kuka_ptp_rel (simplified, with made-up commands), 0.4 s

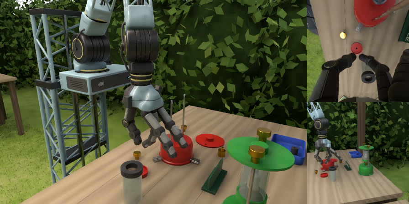R joints 8 28 -21 126 20 29 -43, 520 -221 117, -1 0 -100, 100 -3 -1, 6, tips 0 -17 176, 30 125 157, 0 13 178, -30 124 157. Torso joints 569. Camera 876 -686 426, -53 79 -31, 83 56 0

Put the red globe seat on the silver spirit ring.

PTP_REL {A1 4.68, A2 4.66, A3 4.11, A4 0.30, A5 3.66, A6 -5.38, A7 -3.15}
GRIP(41.8)
SET_thumb({thumb_x 0.0, thumb_y -14.2, thumb_z 0.1})
SET_middle({middle_x 0.0, middle_y 14.8, middle_z 0.3})
